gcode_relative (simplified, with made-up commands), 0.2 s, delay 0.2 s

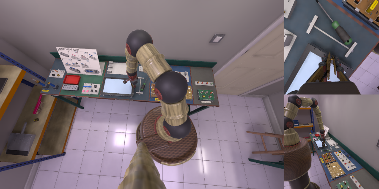R 520 126 38, 0 0 -100, -97 -26 0, 8. Base. Camera 33 179 1053, 34 -10 -93, -27 -96 0

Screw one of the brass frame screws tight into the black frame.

G91 G1 X-1.9 Y0.5 Z0.0 A0.4 B-0.1 C-17.6 S0.0
